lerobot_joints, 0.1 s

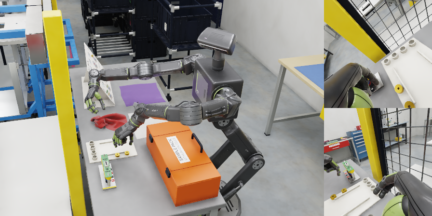R joints 76 16 -42 18 107 -84 -31, 637 -136 142, -39 64 -66, 79 60 12, 40, tips 15 19 125, 24 74 125, 7 74 125, -10 40 66, -22 39 59. L joints 111 34 -123 103 63 -55 83, 554 144 104, 0 -1 -100, -100 -3 0, 38, tips 15 -10 124, 15 -83 125, 6 -44 75, -10 -40 66, -21 -39 60. Torso joints 418. Base. Camera 758 1541 1257, -23 -80 -55, -97 25 3
{"right_j1.pos": 76.2, "right_j2.pos": 16.5, "right_j3.pos": -41.9, "right_j4.pos": 18.1, "right_j5.pos": 106.9, "right_j6.pos": -83.8, "right_j7.pos": -31.3, "right_grip.pos": 41, "right_thumb_x.pos": 14.8, "right_thumb_y.pos": 19.2, "right_thumb_z.pos": 124.7, "right_index_x.pos": 23.7, "right_index_y.pos": 73.9, "right_index_z.pos": 125.3, "right_middle_x.pos": 6.5, "right_middle_y.pos": 74.2, "right_middle_z.pos": 125.2, "right_ring_x.pos": -9.6, "right_ring_y.pos": 40.3, "right_ring_z.pos": 65.7, "right_little_x.pos": -21.5, "right_little_y.pos": 38.5, "right_little_z.pos": 59.3, "left_j1.pos": 111.1, "left_j2.pos": 34.3, "left_j3.pos": -123.1, "left_j4.pos": 103.1, "left_j5.pos": 62.7, "left_j6.pos": -54.7, "left_j7.pos": 83.2, "left_grip.pos": 40, "left_thumb_x.pos": 15.1, "left_thumb_y.pos": -9.7, "left_thumb_z.pos": 124.5, "left_index_x.pos": 15.4, "left_index_y.pos": -82.6, "left_index_z.pos": 125.1, "left_middle_x.pos": 6.2, "left_middle_y.pos": -43.6, "left_middle_z.pos": 74.7, "left_ring_x.pos": -9.8, "left_ring_y.pos": -40.3, "left_ring_z.pos": 66.3, "left_little_x.pos": -21.3, "left_little_y.pos": -39.1, "left_little_z.pos": 59.8, "t1.pos": 418.3, "forward.pos": 0.0, "left.pos": 0.0, "turn_left.pos": 0.0}

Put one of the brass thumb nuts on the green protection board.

{"right_j1.pos": 76.2, "right_j2.pos": 16.5, "right_j3.pos": -41.9, "right_j4.pos": 18.1, "right_j5.pos": 106.9, "right_j6.pos": -83.8, "right_j7.pos": -31.3, "right_grip.pos": 42, "right_thumb_x.pos": 14.9, "right_thumb_y.pos": 19.3, "right_thumb_z.pos": 124.7, "right_index_x.pos": 23.7, "right_index_y.pos": 74.0, "right_index_z.pos": 125.3, "right_middle_x.pos": 6.6, "right_middle_y.pos": 74.4, "right_middle_z.pos": 125.6, "right_ring_x.pos": -9.7, "right_ring_y.pos": 40.3, "right_ring_z.pos": 65.4, "right_little_x.pos": -21.2, "right_little_y.pos": 38.8, "right_little_z.pos": 58.6, "left_j1.pos": 109.0, "left_j2.pos": 33.1, "left_j3.pos": -123.0, "left_j4.pos": 104.6, "left_j5.pos": 59.5, "left_j6.pos": -55.7, "left_j7.pos": 87.3, "left_grip.pos": 34, "left_thumb_x.pos": 15.0, "left_thumb_y.pos": -12.7, "left_thumb_z.pos": 124.5, "left_index_x.pos": 15.4, "left_index_y.pos": -77.2, "left_index_z.pos": 125.1, "left_middle_x.pos": 6.2, "left_middle_y.pos": -43.9, "left_middle_z.pos": 74.6, "left_ring_x.pos": -9.8, "left_ring_y.pos": -40.3, "left_ring_z.pos": 66.3, "left_little_x.pos": -21.4, "left_little_y.pos": -38.7, "left_little_z.pos": 59.4, "t1.pos": 418.4, "forward.pos": 0.2, "left.pos": 0.2, "turn_left.pos": 0.0}
